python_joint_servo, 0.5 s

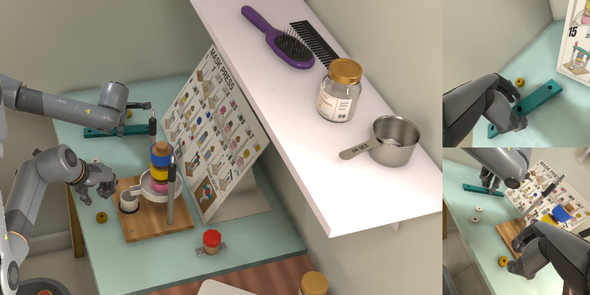R joints -5 43 -68 125 -20 -59 55, 307 -39 82, 0 0 -100, 90 43 0, 29, tips 16 24 123, 26 70 125, 6 69 124, -13 40 67. L joints -4 12 -27 90 -26 -93 109, 436 276 17, 0 0 -100, -14 -99 0, 43, tips 17 -17 123, 26 -76 125, 6 -76 125, -13 -40 67. Torso joints 763. Base. Camera 139 -1202 1350, 29 67 -68, 94 -32 8
right.servo_j([-0.094, 0.747, -1.181, 2.186, -0.341, -1.030, 0.967])
right.gripper.move(0.029)
right.move_thumb(0.016, 0.024, 0.123)
right.move_index(0.026, 0.070, 0.125)
right.move_middle(0.006, 0.069, 0.124)
right.move_ring(-0.013, 0.040, 0.067)
left.servo_j([-0.069, 0.211, -0.469, 1.568, -0.451, -1.619, 1.904])
left.gripper.move(0.043)
left.move_thumb(0.017, -0.017, 0.123)
left.move_index(0.026, -0.076, 0.125)
left.move_middle(0.006, -0.076, 0.125)
left.move_ring(-0.013, -0.040, 0.067)
torso.move(0.763)
base.move(0.000, 0.000, 0.000)

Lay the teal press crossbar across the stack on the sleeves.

right.servo_j([-0.093, 0.747, -1.180, 2.185, -0.340, -1.030, 0.967])
right.move_thumb(0.017, 0.025, 0.123)
right.move_middle(0.006, 0.070, 0.124)
right.move_ring(-0.013, 0.041, 0.066)
left.servo_j([-0.064, 0.207, -0.472, 1.531, -0.452, -1.593, 1.921])
left.move_index(0.027, -0.076, 0.125)
left.move_ring(-0.013, -0.041, 0.066)
